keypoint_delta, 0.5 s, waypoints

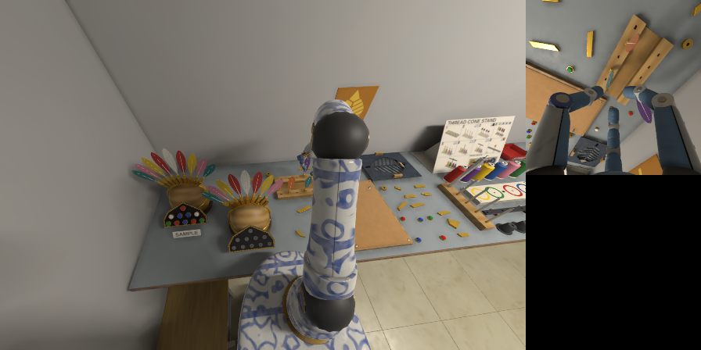R 217 571 553, 1 100 1, -11 -1 99, 34, tips 0 -25 147, 21 13 147, -21 13 146. Base. Camera 1610, 0 74 67, 100 0 0

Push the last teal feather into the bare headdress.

R504554500t500499499i501500500m500500500 B500500500
